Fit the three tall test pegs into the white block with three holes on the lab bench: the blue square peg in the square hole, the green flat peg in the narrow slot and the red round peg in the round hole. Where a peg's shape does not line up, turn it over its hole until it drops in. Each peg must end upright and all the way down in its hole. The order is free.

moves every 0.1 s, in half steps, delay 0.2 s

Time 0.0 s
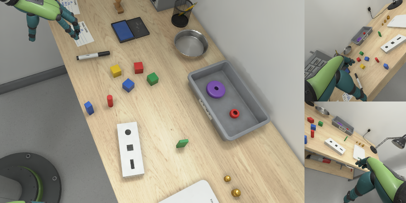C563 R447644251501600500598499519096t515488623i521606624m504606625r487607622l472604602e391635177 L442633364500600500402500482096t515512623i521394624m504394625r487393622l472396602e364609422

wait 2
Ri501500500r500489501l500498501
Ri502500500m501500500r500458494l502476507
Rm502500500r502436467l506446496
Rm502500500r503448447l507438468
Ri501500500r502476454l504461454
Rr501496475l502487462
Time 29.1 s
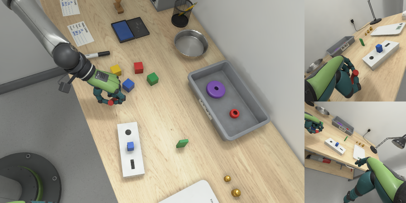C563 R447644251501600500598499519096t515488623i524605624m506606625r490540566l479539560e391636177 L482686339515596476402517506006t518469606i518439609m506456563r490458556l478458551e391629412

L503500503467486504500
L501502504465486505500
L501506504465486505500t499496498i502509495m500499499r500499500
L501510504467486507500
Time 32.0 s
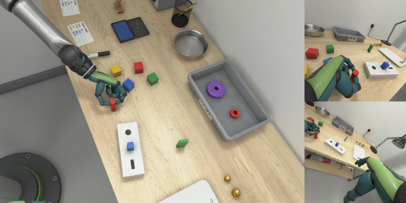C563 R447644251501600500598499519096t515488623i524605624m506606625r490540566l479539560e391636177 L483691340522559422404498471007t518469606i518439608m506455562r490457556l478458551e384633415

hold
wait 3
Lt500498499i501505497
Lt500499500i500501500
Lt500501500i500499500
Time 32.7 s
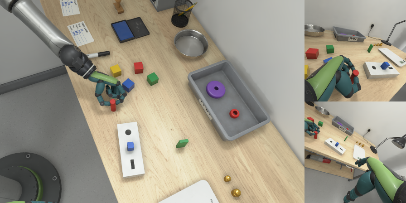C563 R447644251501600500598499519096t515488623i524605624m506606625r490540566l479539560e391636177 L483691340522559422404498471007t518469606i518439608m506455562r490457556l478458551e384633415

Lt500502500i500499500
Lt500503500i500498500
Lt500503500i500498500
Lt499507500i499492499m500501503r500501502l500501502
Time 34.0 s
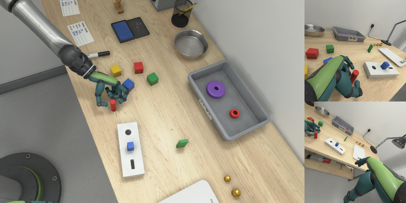C563 R447644251501600500598499519096t515488623i524605624m506606625r490540566l479539560e391636177 L483691340522559422404498471023t517479607i517426608m506457573r490459564l478461557e384633415

hold
Ll500500501
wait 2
L500498500
L500494500
L500488500
L500484500
L500482500
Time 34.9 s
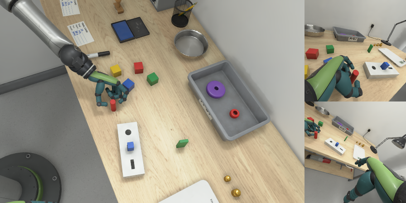C563 R447644251501600500598499519096t515488623i524605624m506606625r490540566l479539560e391636177 L483690340522559422404498471023t517479607i517426608m506457574r490460566l479461560e384633415

L500484500
L500482500
L500482500
L500482500
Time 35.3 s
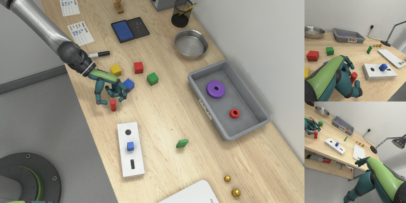C563 R447644251501600500598499519096t515488623i524605624m506606625r490540566l479539560e391636177 L483687340522559422404498471023t517479607i517426608m506457574r490460566l479461560e383631415

L500482500
L502480499507500502500
L502480496515500503500
L502478496525500505500
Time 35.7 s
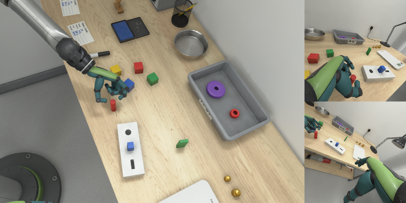C563 R447644251501600500598499519096t515488623i524605624m506606625r490540566l479539560e391636177 L483683340522559422404498471023t517479607i517426608m506457574r490460566l479461560e383629416

L500478497533502509500
L501478494534502511500
L501478494534500511500
L502478496536500509500e530502486
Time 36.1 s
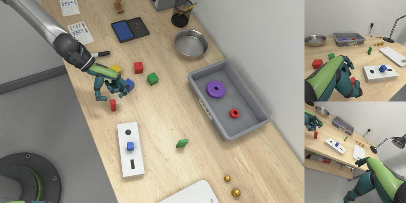C563 R447644251501600500598499519096t515488623i524605624m506606625r490540566l479539560e391635177 L483679340519572434404499471023t517479607i517426608m506457574r490460566l479461560e384628416

L503478495536500509500
L502478493535500508500
L501484494533500509500
L502488496528500509500
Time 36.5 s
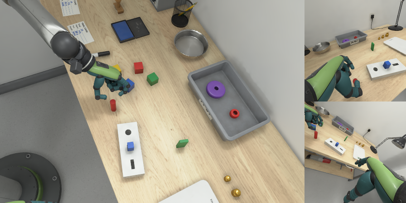C563 R447644251501600500598499519096t515488623i524605624m506606625r490540566l479539560e391635177 L483675340513588455404499471023t517479607i517426608m506457574r490460566l479461560e390628413

L502492496521500506500
hold
hold
L500500500502500499500
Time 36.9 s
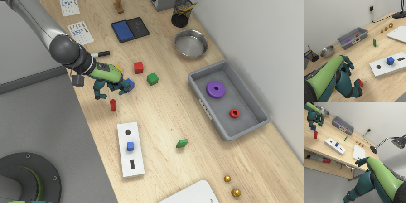C563 R447644251501600500598499519096t515488623i524605624m506606625r490540566l479539560e391635177 L483673339508596473404500471023t517479607i517426608m506457574r490460566l479461560e397630408

L500500500
hold
hold
Lt500501501i500499502m500500501
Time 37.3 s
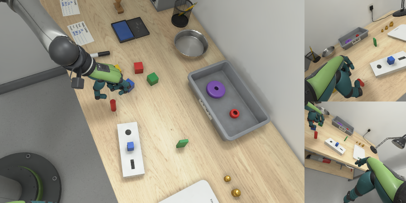C563 R447644251501600500598499519096t515488623i524605624m506606625r490540566l479539560e391635177 L483673340508597475404500471023t517479607i517426608m506457574r490460566l479461560e398631408

Lt501505508i500493510m499499512
Lt501515515i501481516m499490532
Lt500526516i503473514m499461547
Lt498526509i506477506m501440538
Lt499519501i505491501m501447519
Lt498508498i504497499m501473502
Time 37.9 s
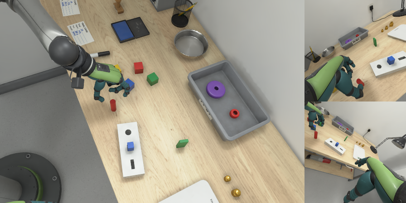C563 R447644251501600500598499519096t515488623i524605624m506606625r490540566l479539560e391636177 L483673339508597475404500471052t518494622i517406624m505448606r490460566l479461560e398631408

Lm500490499
Lm500496500
Lt499493501i501501500m500504500
L500502500501500502500t500487502i501506500m500512501
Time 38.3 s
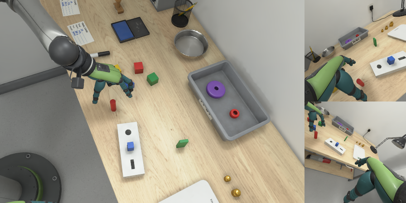C563 R447644251501600500598499519096t515488623i524605624m506606625r490540566l479539560e391636177 L483673340508597475404500471096t516512623i523398625m506397625r490460566l479461560e398631408

L498502501504500502500t500484501i501509499m500512500
L498504504508502504500t500487500i500507499m500512500
L498508504510502502500t500489500i500508499m500512500
L498510504510502502500t500489500i500511500m500512500
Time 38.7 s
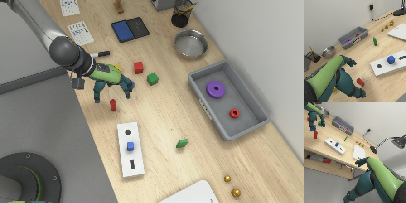C563 R447644251501600500598499519096t515488623i524605624m506606625r490540566l479539560e391636177 L483673340507597476404500471086t515503624i524403627m506403625r490460566l479461560e398631408

L498510504513502503500i500512500m500512500
L500508503513502503500t500495500i500510500m500505500
L500510503510502502500t500497500i500505500m500504500
L498512501510502502500t500501500i500501500m500501500
